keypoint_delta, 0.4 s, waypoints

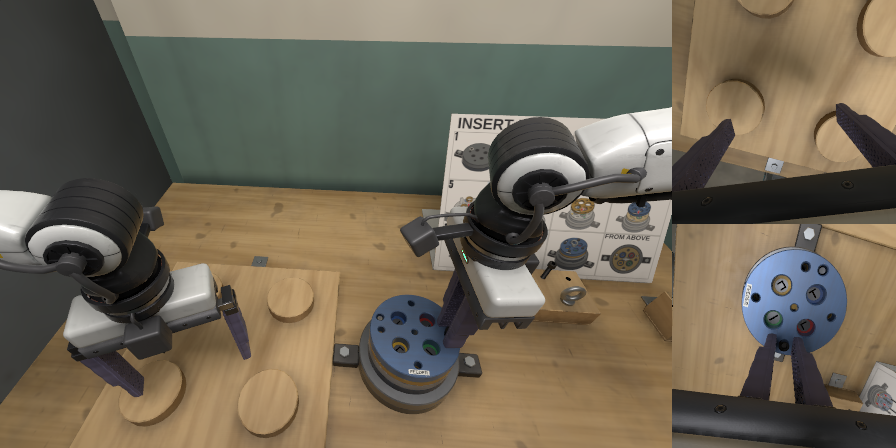R 156 396 214, 0 100 0, -3 0 100, 20. L -194 431 180, 0 100 0, 94 0 35, 128. Base. Camera 501, 0 68 73, 100 0 0

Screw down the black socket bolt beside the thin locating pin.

R500500500532499517468499483 L500500501500499498499500500 B500500500
